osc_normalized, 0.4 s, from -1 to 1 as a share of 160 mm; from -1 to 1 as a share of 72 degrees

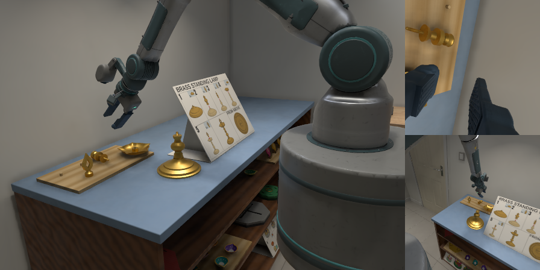R 794 108 183, 74 6 -67, 67 5 74, 39. Base. Camera -176 711 439, 64 -71 -30, -75 -66 -3

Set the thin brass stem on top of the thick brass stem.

[-0.046, 0.046, -0.300, 0.480, 0.026, -0.463, 0.06, 0.000, 0.000, 0.000]
